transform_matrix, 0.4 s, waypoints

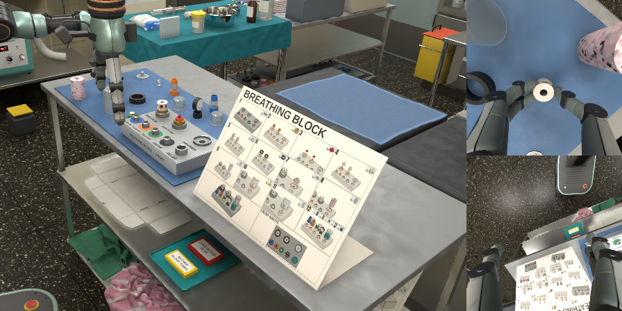R 410 -384 364, 0 0 -100, 0 100 0, 126, tips 0 -75 146, 12 74 147, -12 74 147. L 486 439 33, 0 0 -100, -74 67 0, 26, tips 0 23 146, 12 -19 147, -12 -21 147. Base. Camera 316 -1212 736, 32 80 -51, 94 -34 6
right matrix: -1.000 0.000 -0.002 0.410 0.000 1.000 0.001 -0.384 0.002 0.001 -1.000 0.364; gripper: 0.126; thumb: 0.000 -0.075 0.146; index: 0.012 0.074 0.147; middle: -0.012 0.074 0.147
left matrix: -0.671 -0.741 -0.002 0.486 -0.741 0.671 -0.002 0.439 0.003 0.000 -1.000 0.033; gripper: 0.026; thumb: 0.000 0.023 0.146; index: 0.012 -0.019 0.147; middle: -0.012 -0.021 0.147
base: 0.000 0.000 0.000

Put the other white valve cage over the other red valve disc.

right matrix: -1.000 0.000 -0.003 0.410 0.000 1.000 0.001 -0.384 0.003 0.001 -1.000 0.364
left matrix: -0.671 -0.741 -0.001 0.486 -0.741 0.671 -0.002 0.439 0.002 0.000 -1.000 0.062; gripper: 0.009; thumb: 0.000 0.013 0.143; index: 0.012 -0.014 0.144; middle: -0.012 -0.016 0.145
